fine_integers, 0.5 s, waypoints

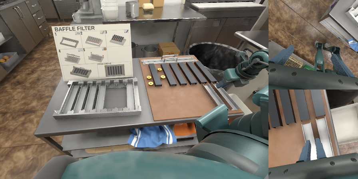R 250 -620 82, 32 -14 -94, -41 -91 0, 15. L 337 277 239, 0 1 -100, 0 -100 -1, 110. Base. Head -30 46. Camera 99 -40 491, 60 -35 -72, -50 -87 0
24997,-62009,8225,29553,-6343,5349,1541,33665,27740,23925,-31349,-7,-21,11000,0,0,0,-5245,8037

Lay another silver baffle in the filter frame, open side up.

23664,-61480,3009,29616,-6234,5221,1541,33662,27744,23894,-31347,-5,-14,11000,2,18,-1,-5240,8036
